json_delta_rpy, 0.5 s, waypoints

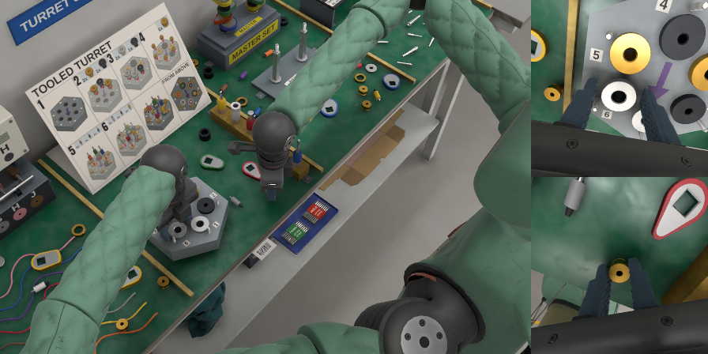R 548 86 22, 0 0 -100, 73 -68 0, 22. L 591 322 70, 0 0 -100, 12 -99 0, 49. Base. Camera -23 643 1198, 42 -40 -82, -67 -74 2

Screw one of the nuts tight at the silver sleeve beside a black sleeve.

{"right": {"position": {"x": -2.9, "y": 68.0, "z": 70.7}, "rotation": {"roll": 0.0, "pitch": 0.1, "yaw": 14.5}, "grip": 0.00}, "left": {"position": {"x": -25.1, "y": 61.7, "z": 42.6}, "rotation": {"roll": -0.2, "pitch": -0.6, "yaw": 15.4}}, "base": {"forward": 0.0, "left": 0.1, "turn_left": 0.0}}
